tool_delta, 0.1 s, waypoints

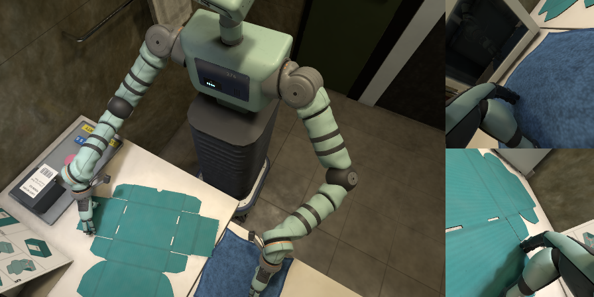R -482 925 240, -7 100 -2, 3 -2 -100, 81, tips 13 -11 103, 18 89 104, 4 90 105. L 90 925 33, 6 100 -5, 43 2 90, 81, tips 13 11 103, 18 -89 104, 4 -90 105. Base. Camera 1757, -2 87 49, 100 2 0

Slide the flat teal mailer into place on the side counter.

R501501504502500500500t501502501i499500500m500499500 L489499506500500500500t500499500i500500500m500500500 B500500500
